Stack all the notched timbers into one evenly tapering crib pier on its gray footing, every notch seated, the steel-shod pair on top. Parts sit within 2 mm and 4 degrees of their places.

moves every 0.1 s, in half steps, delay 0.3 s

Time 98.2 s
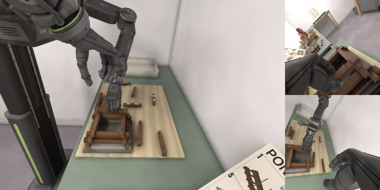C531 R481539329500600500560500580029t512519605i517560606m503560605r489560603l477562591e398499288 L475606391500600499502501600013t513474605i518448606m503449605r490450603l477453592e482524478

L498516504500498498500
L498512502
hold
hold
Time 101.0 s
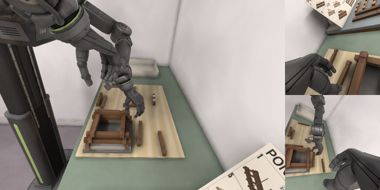C531 R481539329500600500560500580029t512519605i517560606m503560605r489560603l477562591e398499288 L502608383491599504407490536027t513481605i518441605m503441605r490440603l477439592e475541463

L520574497500466500500e452540433
L508552500
L502528502500492498500
hold
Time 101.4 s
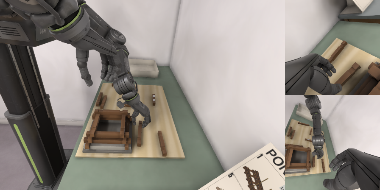C531 R481539329500600500560500580029t512519605i517560606m503560605r489560603l477562591e398499288 L509621381487599501401487505027t513481605i518441605m503441605r490440603l477439592e468548450

hold
hold
hold
L498516502
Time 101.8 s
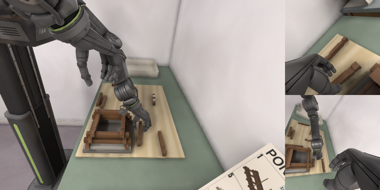C531 R481539329500600500560500580029t512519605i517560606m503560605r489560603l477562591e398499288 L510625381488599500401488502027t513481605i518441605m503441605r490440603l477439592e465550447

L498532500t500495500i500503500m500503500r500504500l500501500
L498538500t500493500i500506500m500505500r500506500l500504500
L498532500t500493500r500506500
L498520502t500494500i500506500m500505500r500506499l500504499
Lt500495500i500506500m500505500r500506499l500506499
